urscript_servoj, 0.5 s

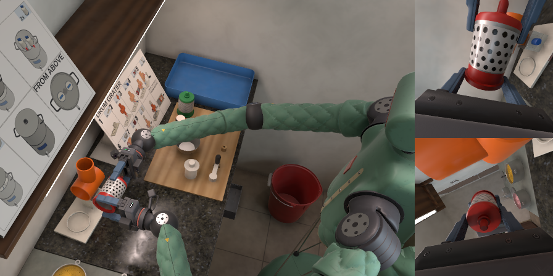R joints 56 12 -61 78 -50 41 -154, 831 276 211, -7 100 0, -17 -1 -99, 68. L joints 42 63 -55 121 -12 -56 -8, 822 366 212, 99 7 -13, -13 -1 -99, 77. Torso joints 641. Camera 356 923 1389, 19 -63 -76, -91 -40 10
servoj([0.9803, 0.2039, -1.0659, 1.3699, -0.8672, 0.7122, -2.6934]) # right
rq_move(98) # right
servoj([0.7248, 1.1057, -0.9539, 2.1133, -0.2062, -0.9719, -0.1346]) # left
rq_move(76) # left
set_torso([0.641])

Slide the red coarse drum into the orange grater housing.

servoj([0.9819, 0.2049, -1.0673, 1.3705, -0.8667, 0.7135, -2.6900]) # right
rq_move(35) # right
servoj([0.7243, 1.1075, -0.9528, 2.1151, -0.2021, -0.9721, -0.1328]) # left
rq_move(108) # left
